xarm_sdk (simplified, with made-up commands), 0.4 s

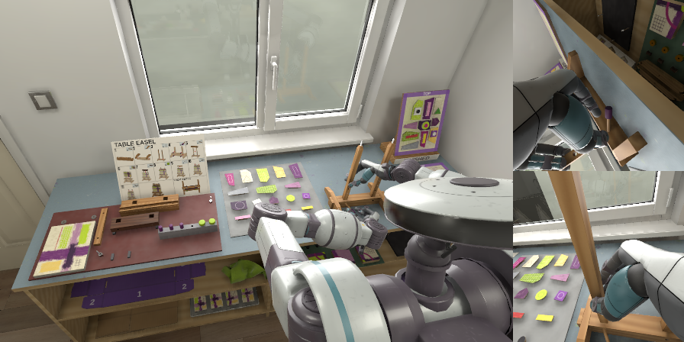R 769 -250 155, 8 64 -77, 99 -12 1, 13, tips 20 40 153, 30 73 155, 5 74 154. L 689 -257 44, 91 27 -30, -20 95 24, 16, tips 21 -32 153, 23 -83 155, 9 -54 93. Base. Camera -140 383 1112, 73 -16 -67, -19 -98 2
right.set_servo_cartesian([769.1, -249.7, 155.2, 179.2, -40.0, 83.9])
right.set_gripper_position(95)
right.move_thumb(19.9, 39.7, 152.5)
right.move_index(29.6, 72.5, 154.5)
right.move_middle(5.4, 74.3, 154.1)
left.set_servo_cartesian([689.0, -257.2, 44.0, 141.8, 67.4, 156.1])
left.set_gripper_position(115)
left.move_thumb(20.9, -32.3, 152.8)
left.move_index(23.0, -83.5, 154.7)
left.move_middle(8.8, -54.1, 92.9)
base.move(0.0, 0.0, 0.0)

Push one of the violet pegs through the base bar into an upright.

right.set_servo_cartesian([769.2, -249.7, 154.3, 179.4, -40.0, 83.7])
right.set_gripper_position(0)
right.move_thumb(26.6, 67.7, 142.5)
right.move_index(29.3, 52.1, 146.5)
right.move_middle(6.0, 65.0, 150.3)
left.set_servo_cartesian([687.2, -265.1, 42.4, 153.7, 69.4, 172.8])
left.set_gripper_position(111)
left.move_thumb(21.9, -33.3, 152.8)
left.move_index(22.8, -83.6, 154.7)
left.move_middle(8.8, -54.1, 93.0)
base.move(0.0, 0.1, 0.0)
